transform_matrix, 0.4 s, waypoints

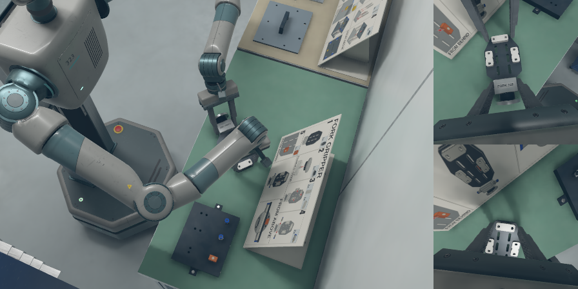R 641 -9 36, -5 4 -100, -70 -72 1, 67. L 532 97 34, 29 -28 -92, -70 -72 0, 60. Base. Camera 770 -591 1415, -16 40 -90, 94 35 -1
right matrix: 0.714 -0.698 -0.051 0.641 -0.697 -0.716 0.042 -0.009 -0.066 0.006 -0.998 0.036; gripper: 0.067
left matrix: 0.660 -0.695 0.285 0.532 -0.638 -0.719 -0.276 0.097 0.397 0.000 -0.918 0.034; gripper: 0.060
base: 0.000 0.000 0.000

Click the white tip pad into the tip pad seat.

right matrix: 0.860 -0.507 0.065 0.645 -0.507 -0.862 -0.003 -0.077 0.057 -0.030 -0.998 0.083; gripper: 0.036
left matrix: 0.658 -0.696 0.288 0.531 -0.638 -0.718 -0.277 0.097 0.400 -0.002 -0.917 0.034; gripper: 0.096
